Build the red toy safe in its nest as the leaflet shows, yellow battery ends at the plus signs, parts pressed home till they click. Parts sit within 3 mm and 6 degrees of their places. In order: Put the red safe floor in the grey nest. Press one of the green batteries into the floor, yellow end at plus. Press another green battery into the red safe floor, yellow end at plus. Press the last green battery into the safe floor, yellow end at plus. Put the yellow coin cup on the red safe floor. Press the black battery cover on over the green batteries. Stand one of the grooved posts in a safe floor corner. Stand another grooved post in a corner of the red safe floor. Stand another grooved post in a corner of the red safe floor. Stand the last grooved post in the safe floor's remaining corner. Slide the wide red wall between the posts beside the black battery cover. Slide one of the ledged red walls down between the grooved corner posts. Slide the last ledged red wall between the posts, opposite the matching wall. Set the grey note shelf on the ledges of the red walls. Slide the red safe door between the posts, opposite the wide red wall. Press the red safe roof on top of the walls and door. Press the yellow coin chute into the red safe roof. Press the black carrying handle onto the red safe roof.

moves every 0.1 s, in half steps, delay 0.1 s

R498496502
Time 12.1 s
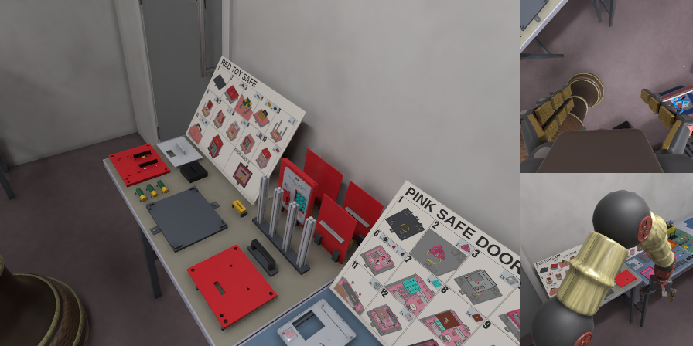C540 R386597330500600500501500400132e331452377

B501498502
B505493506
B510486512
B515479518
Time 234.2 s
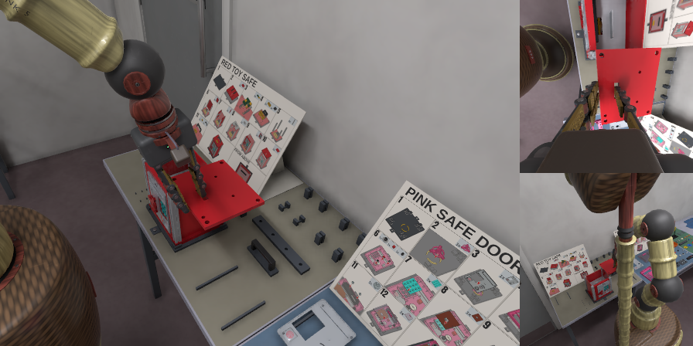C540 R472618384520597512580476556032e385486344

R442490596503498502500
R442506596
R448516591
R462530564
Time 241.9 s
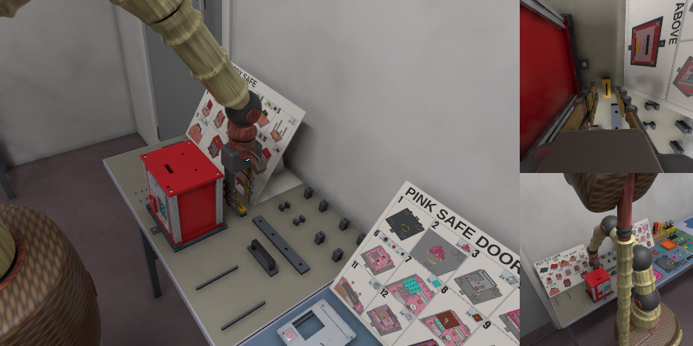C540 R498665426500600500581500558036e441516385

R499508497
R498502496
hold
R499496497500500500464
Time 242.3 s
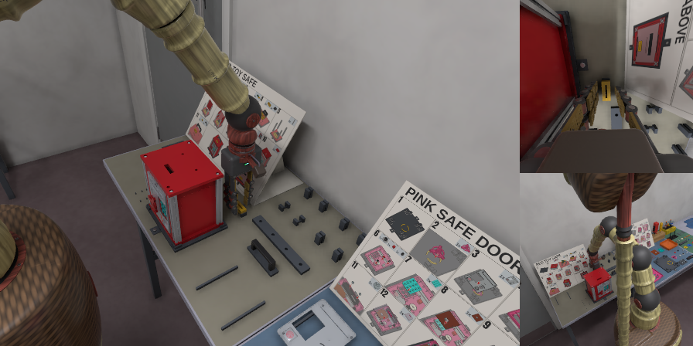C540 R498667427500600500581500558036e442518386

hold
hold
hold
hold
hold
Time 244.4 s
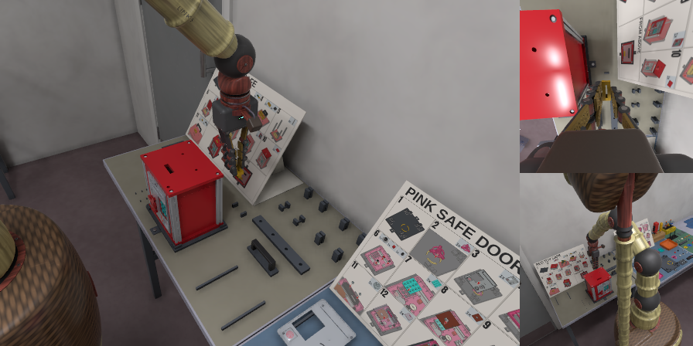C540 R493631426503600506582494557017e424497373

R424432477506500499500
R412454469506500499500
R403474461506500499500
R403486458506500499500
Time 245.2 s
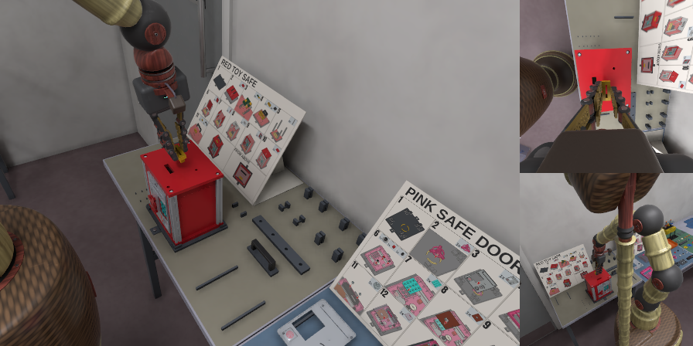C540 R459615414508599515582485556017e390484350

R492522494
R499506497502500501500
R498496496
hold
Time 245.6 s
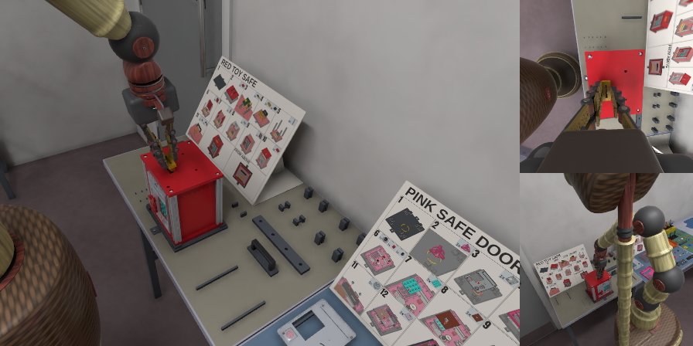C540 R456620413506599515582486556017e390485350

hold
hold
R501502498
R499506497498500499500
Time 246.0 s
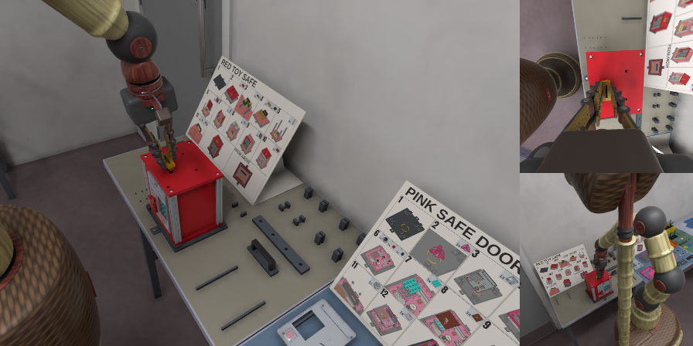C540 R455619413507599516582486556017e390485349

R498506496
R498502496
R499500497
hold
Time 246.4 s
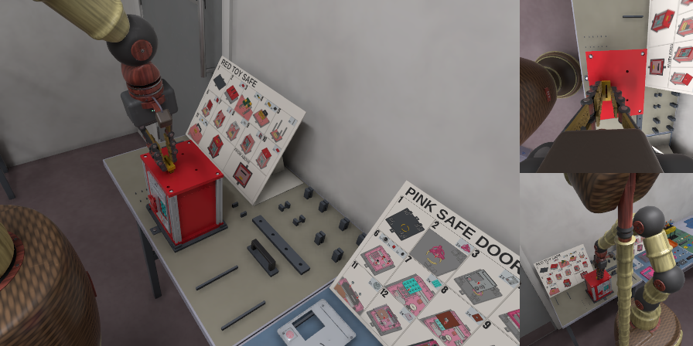C540 R455621413507599515582486556017e390485350

R501498496
R500498493
hold
R498500496
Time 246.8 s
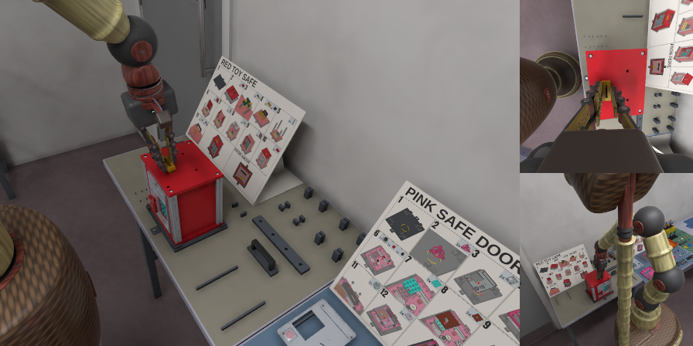C540 R455621413507599515582486556017e390485350

R500500500492498504500
R501502503483498508500
R504502505479500510500
R502502504480500508500
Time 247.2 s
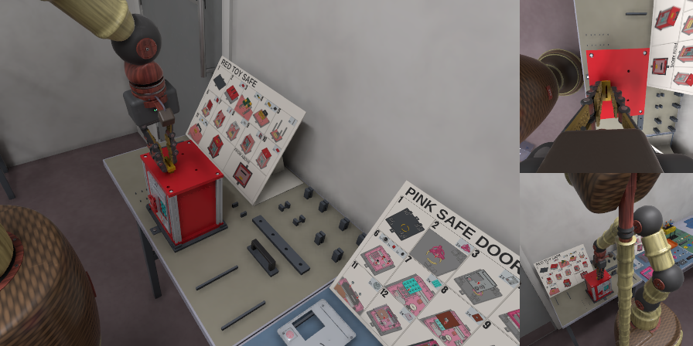C540 R455622413505599509581491557017e393485353

R502498501489500505500
R499498497496500502500
R498496496
hold
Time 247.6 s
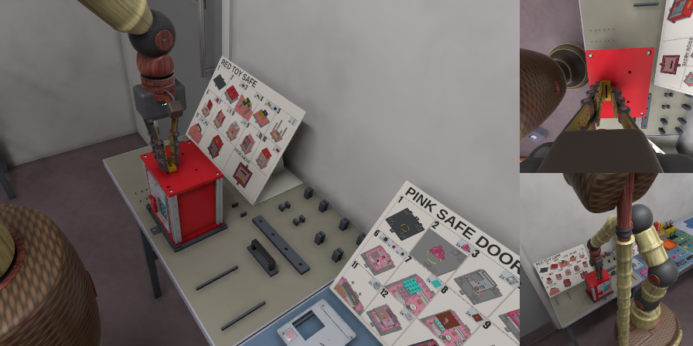C540 R456623414500600499582500558017e398486358

hold
hold
R499504497
R499510497
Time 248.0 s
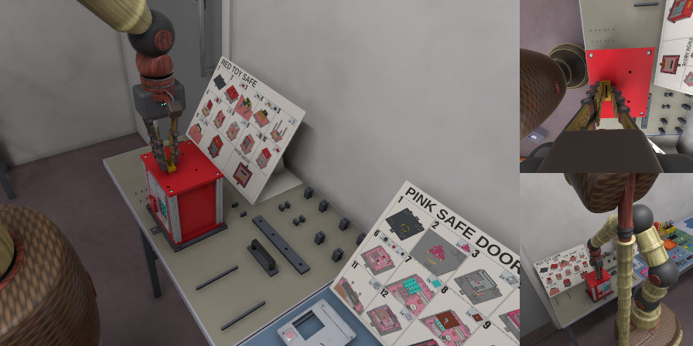C540 R456622414500600499582500558017e398486358

R499514497
R499514497
R499518497
R499522497
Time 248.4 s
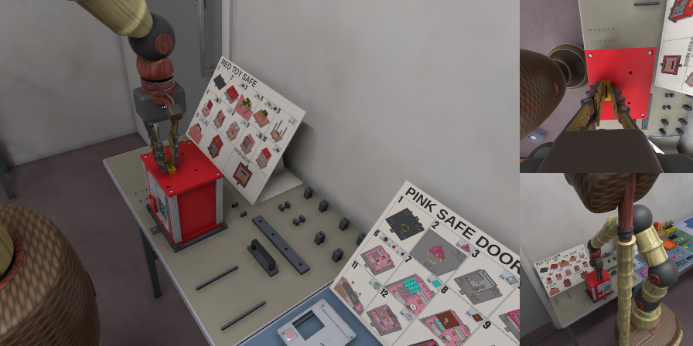C540 R456624414501600500582500558017e399487359

R499522497
hold
hold
R498512496
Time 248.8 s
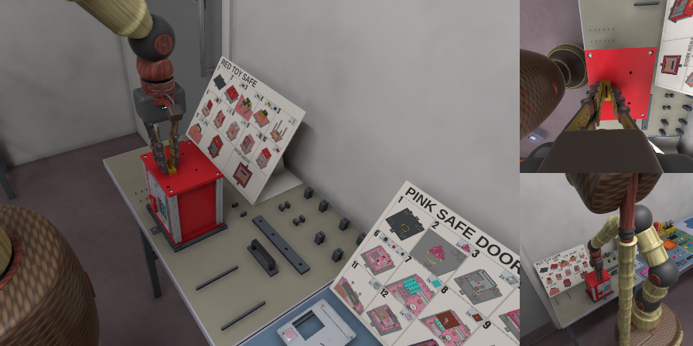C540 R456624414501600500582500558017e400487360

R498502496
R498496496
R498492496
hold
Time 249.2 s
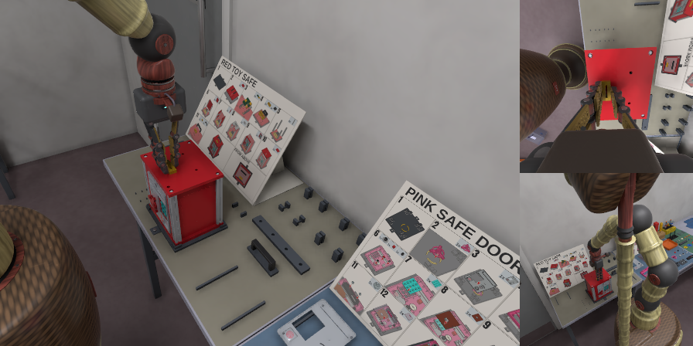C540 R456624414500600500582500558017e399487359

hold
R499494497
R499496497500500500515
Re501512503
hold
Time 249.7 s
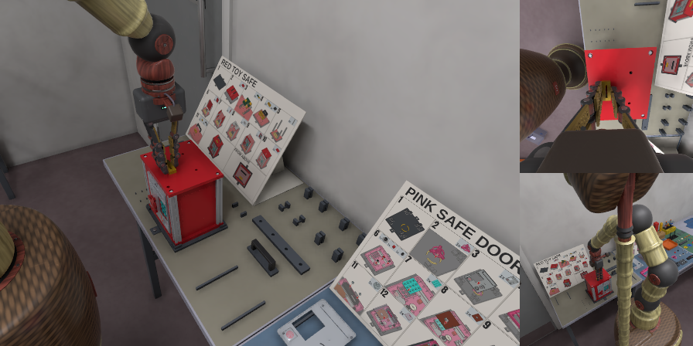C540 R456624414500600500582500558017e399486359

hold
R499498497
hold
hold
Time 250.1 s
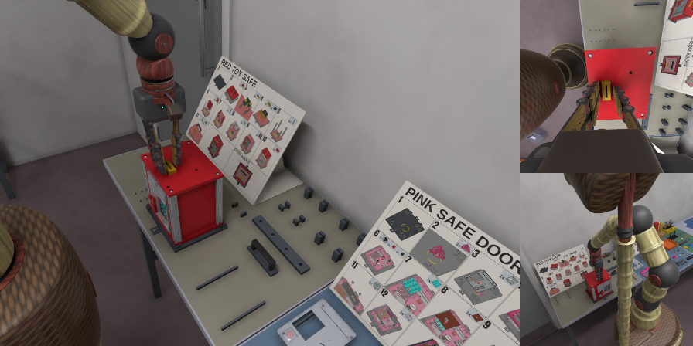C540 R456624414500600500582500558032e398487358

hold
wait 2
R498498496
hold
R498496496
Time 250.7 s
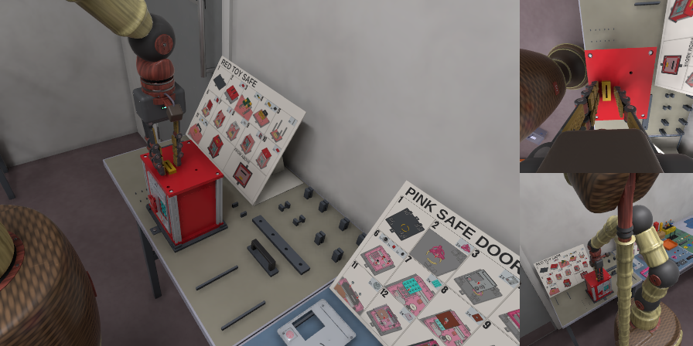C540 R456624414500600500582500558032e398487358

hold
hold
hold
R503480495
R511462491
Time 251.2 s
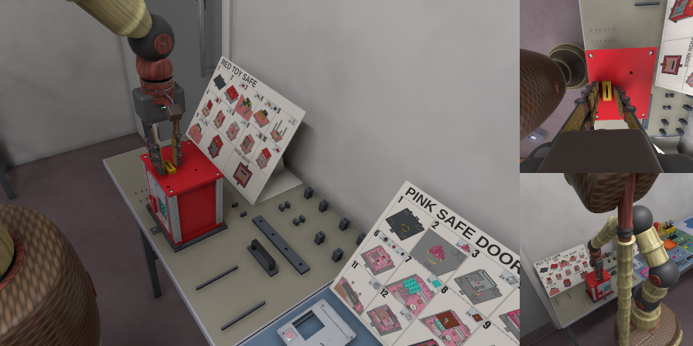C540 R455624414500600500582500558032e398487358

R535460477
R559474463
R580490453
R591502448
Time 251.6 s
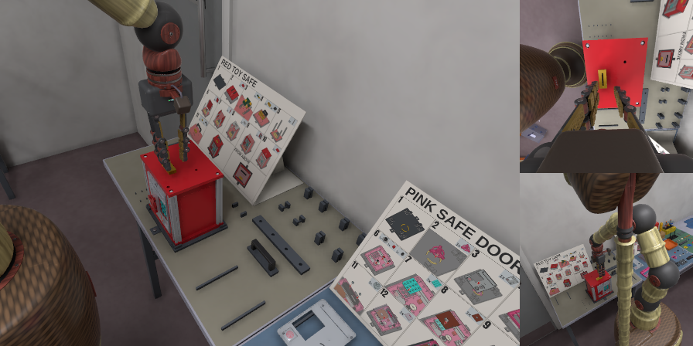C540 R462618410500600500582500558032e398486356

R593514445
R589528447
R580546453
R576560459
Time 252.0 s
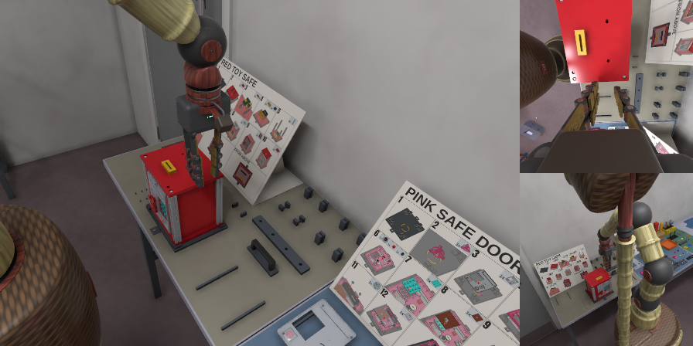C540 R483622398499600500582500558032e413490359

R575568464
R577568465
R577566465
R574568466
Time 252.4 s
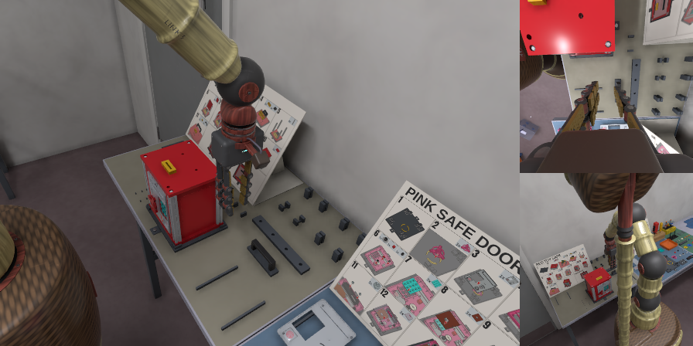C540 R498634392499600500582501558032e426496361

R565576472
R552580477
R529572486
R512556493
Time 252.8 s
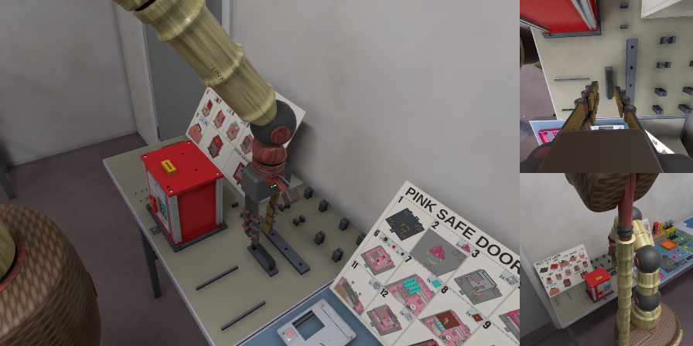C540 R512650386499600500582501558032e442507362

R501530498
R497508501
hold
hold
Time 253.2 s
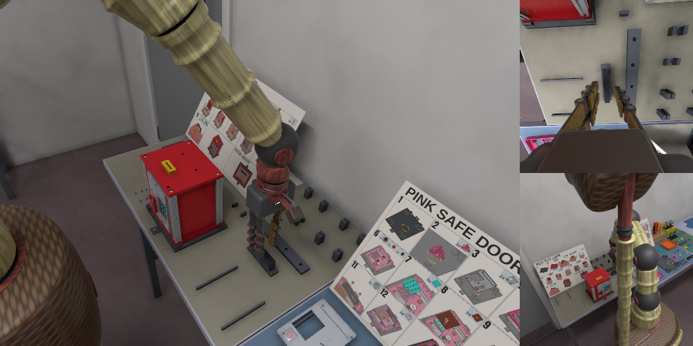C540 R514658385500600500582500558032e446511363

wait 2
R497498501
hold
R499498502
R499496502
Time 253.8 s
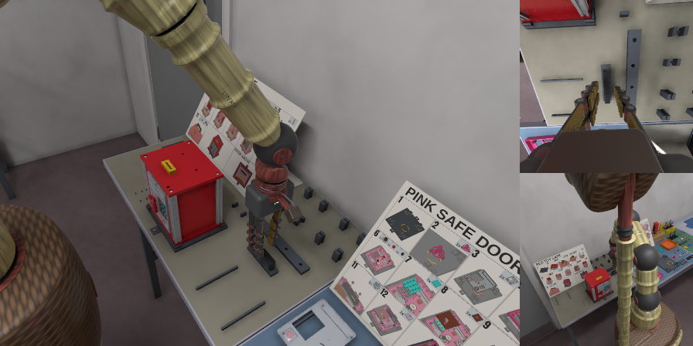C540 R513659385500600500582500558032e446511363

hold
hold
R497510498
R498522499
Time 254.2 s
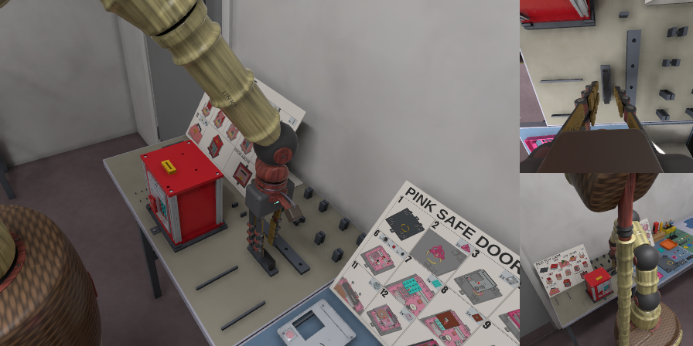C540 R513659386500600500582500558032e447512363

R498528499
R500522500
R497512501
hold
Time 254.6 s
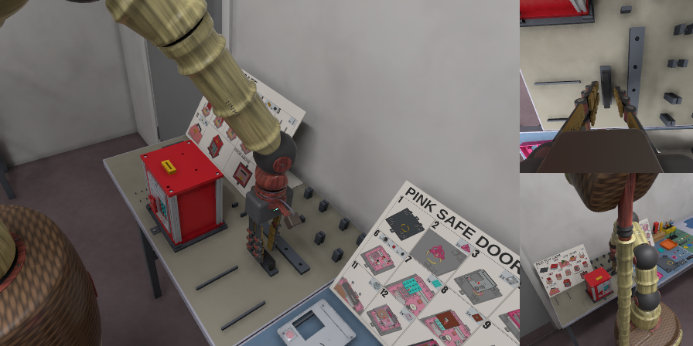C540 R514664386500600500582500558032e449515364

hold
R498496499500498500468
hold
hold
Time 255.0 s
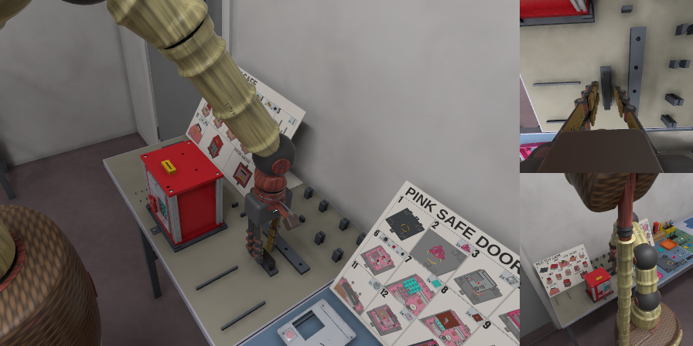C540 R513665386500600500581500558032e449515364

hold
hold
hold
hold
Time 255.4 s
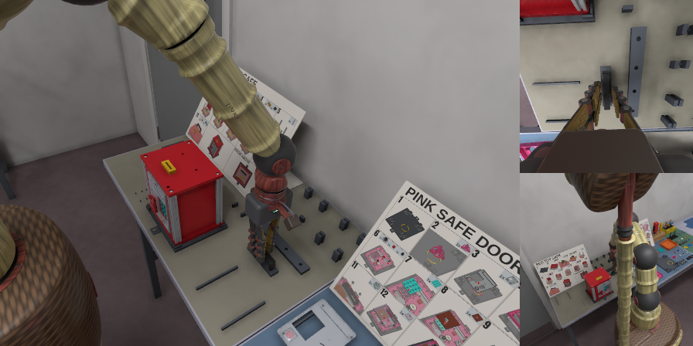C540 R513665386500600500581500558018e449515364

hold
hold
hold
hold
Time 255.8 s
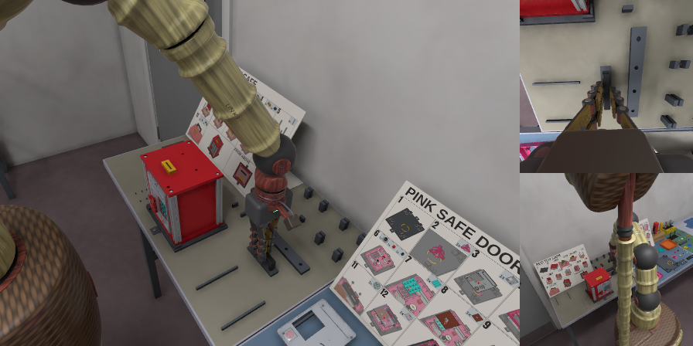C540 R513665386500600500581500558013e449515364

hold
R498470499
R496440499
R489408505
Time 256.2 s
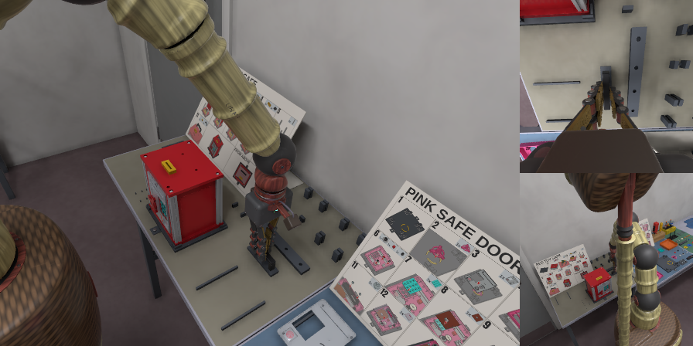C540 R513663386500600500581500558013e448514364

R478396512
R469390520
R460394526
R452400532501502503500
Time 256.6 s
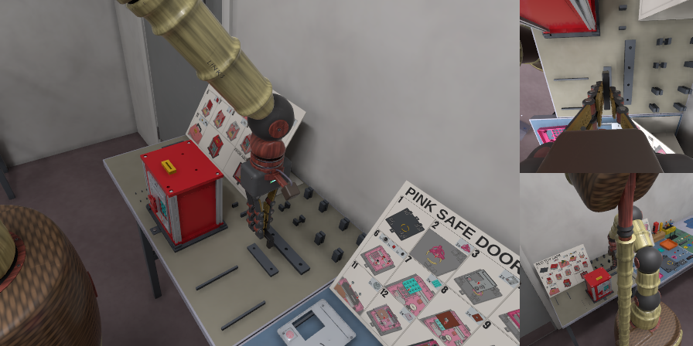C540 R510643388501600500581499558013e436502362

R444404540
R436412544
R431418548
R426426552
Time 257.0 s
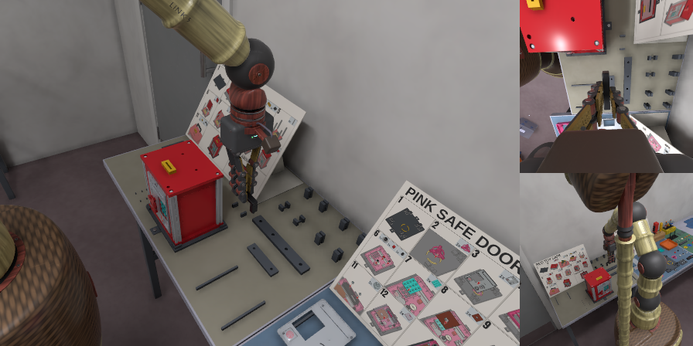C540 R497621397501600500582499558013e417490360

R421434556
R417458562
R415482568
R416506571
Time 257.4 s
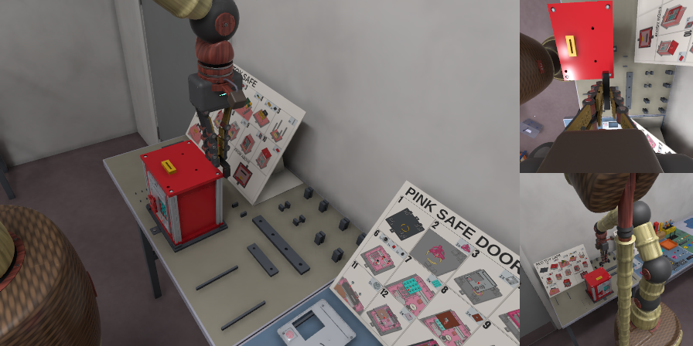C540 R483610407501600500582499558013e407486359

R424520567
R444534544
R471538521
R489526505
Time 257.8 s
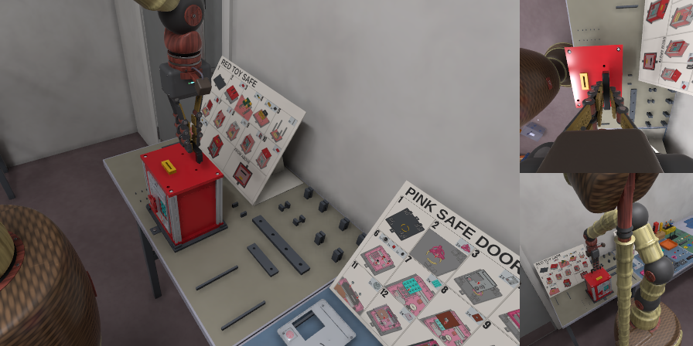C540 R468614420501600499582500558013e403486362

hold
R497498498
hold
hold
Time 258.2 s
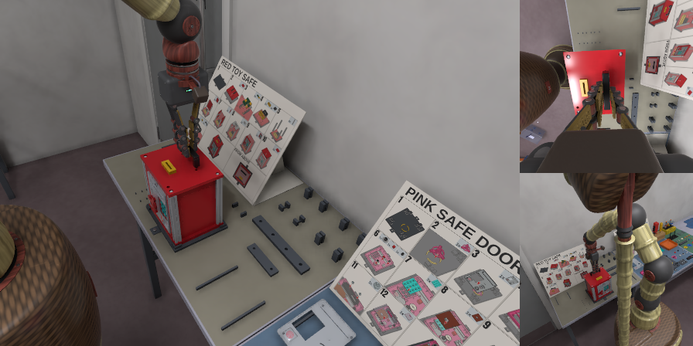C540 R466618421500600500582500558013e404487363

hold
R501498496
R502498494
hold
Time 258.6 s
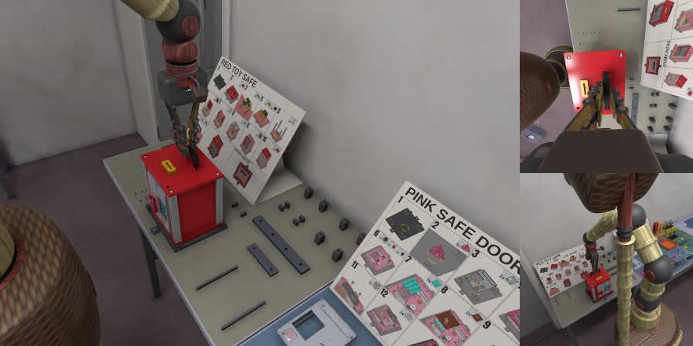C540 R466618422500600500582500558013e404487363

hold
hold
R498500499498500499500
R498502499499500497500
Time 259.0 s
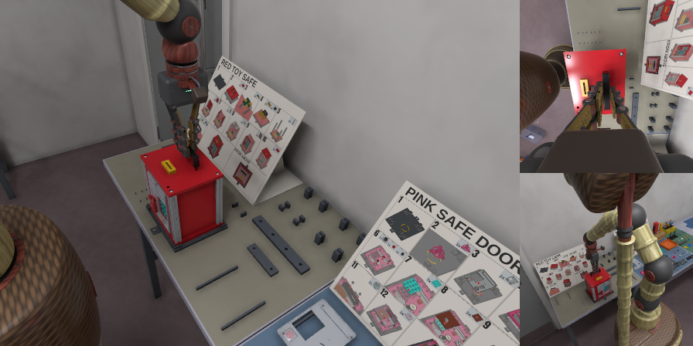C540 R466618421500600500582500558013e404487363

R498504499
R499504497
R501504496
R501504496
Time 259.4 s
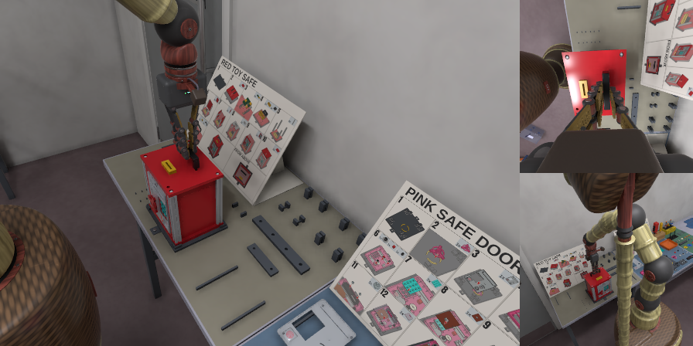C540 R466620422501600500582499558013e405488364

R499508497
R499514497
R499522497
R499520497
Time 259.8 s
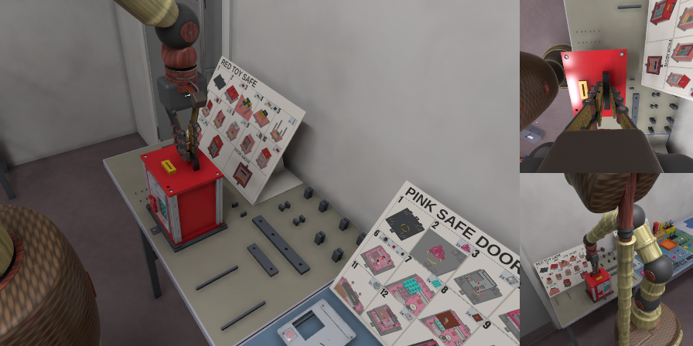C540 R466621421501600500582499558013e405488364

R499520497
hold
hold
R498510496
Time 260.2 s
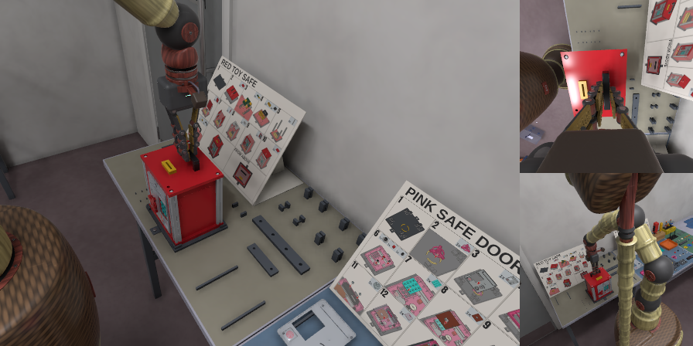C540 R466621422501600500582499558012e406488365

R498500496
R498496496
R498492496
hold
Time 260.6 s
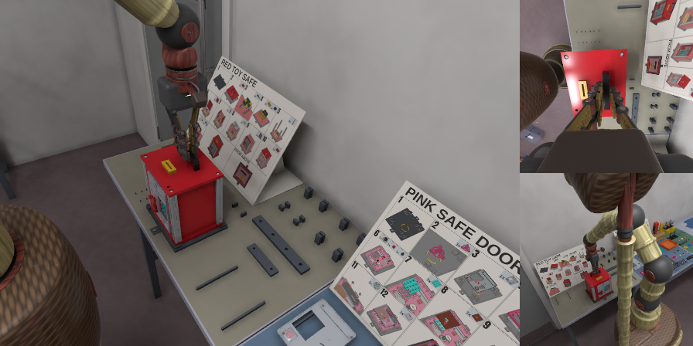C540 R466621421501600500582499558013e405488364

hold
R499494497
R499496497500500500517
hold
Re502512504
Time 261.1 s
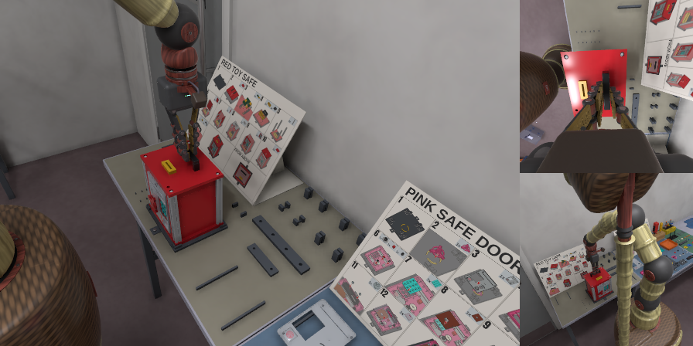C540 R466621421501600500582499558013e405488364

hold
hold
hold
hold
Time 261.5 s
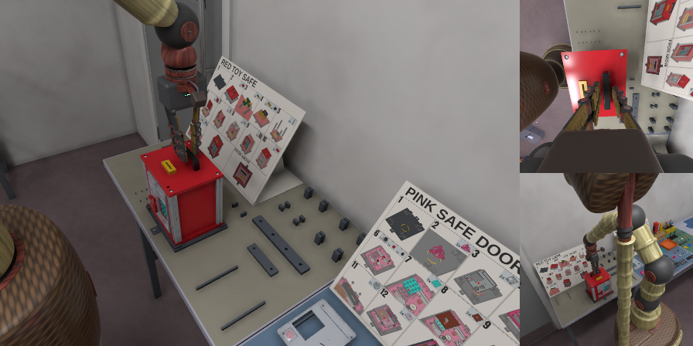C540 R466621421501600500582499558028e405488364

hold
hold
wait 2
R499476497
R498452496500500500505
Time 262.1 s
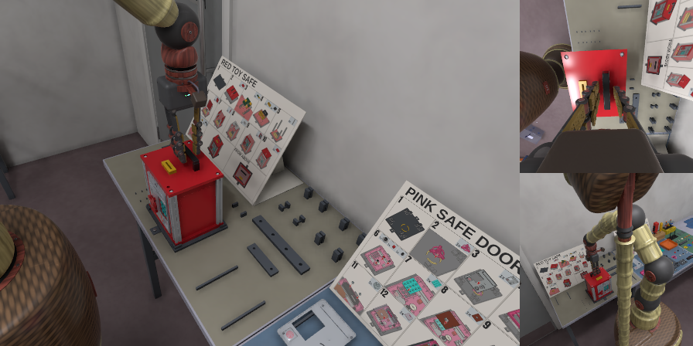C540 R466621421501600500582499558030e405489364

R493436488
R484432477500498500520
R470432458
R457436439500500500528
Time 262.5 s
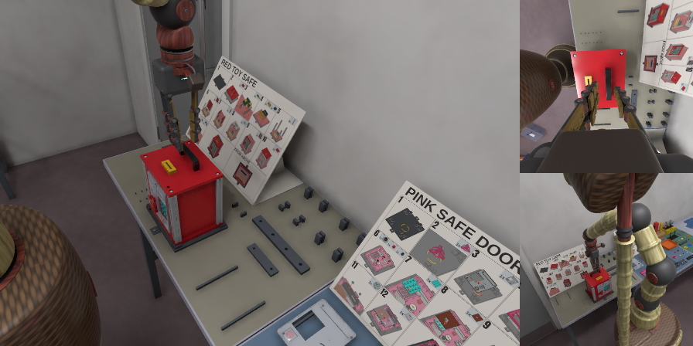C540 R465610420501600500581499558035e399485358

R452440431
R453444434499500502518
R464454449
R476470464
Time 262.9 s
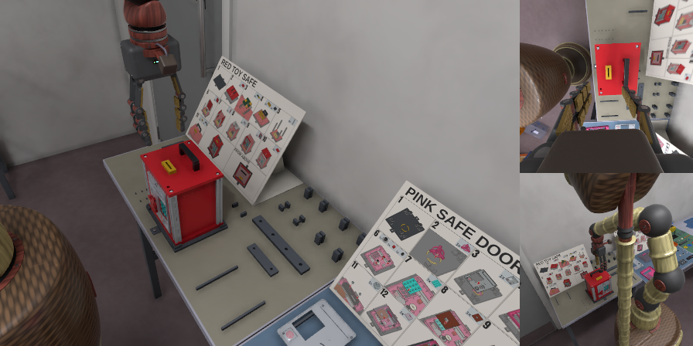C540 R455597407502600501581498558069e384481344

R488486482
R496494492
hold
hold
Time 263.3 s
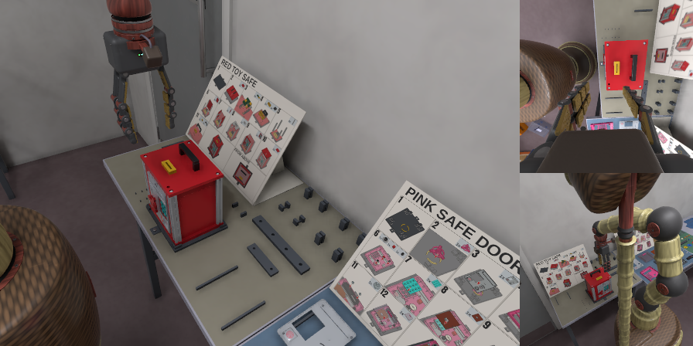C540 R452593402501600500581499558070e379481340

hold
hold
hold
R498496496
hold
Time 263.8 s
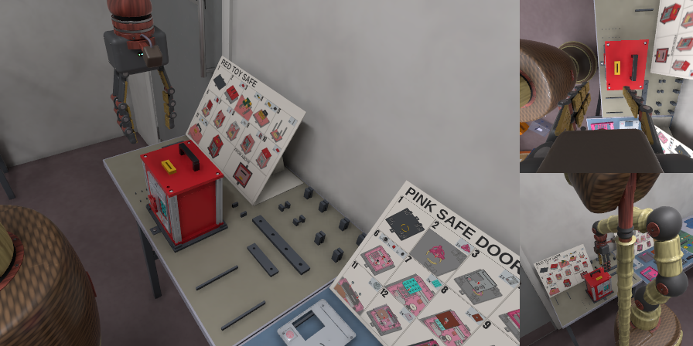C540 R452593402501600500581499558070e379481340

hold
hold
hold
hold
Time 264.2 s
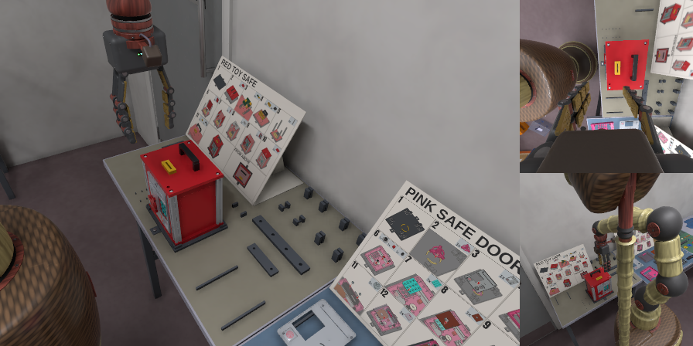C540 R452593402501600500581499558070e379481340

hold
hold
hold
hold
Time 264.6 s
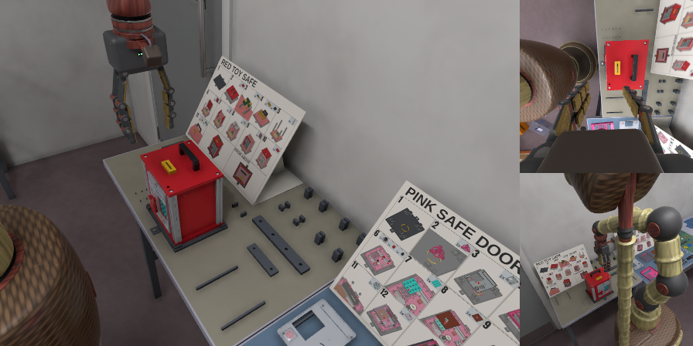C540 R452593402501600500581500558070e379481340

hold
hold
hold
hold
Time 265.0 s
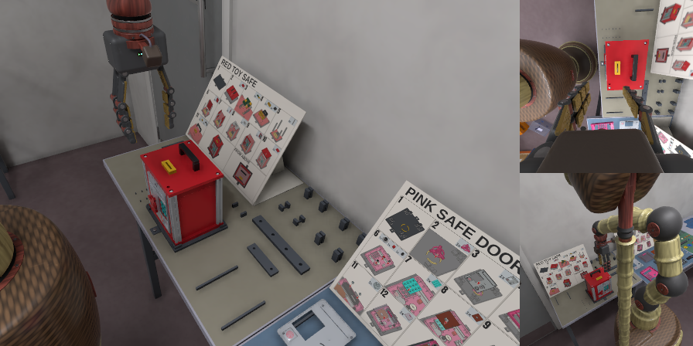C540 R452593402501600500581500558070e379481340

done
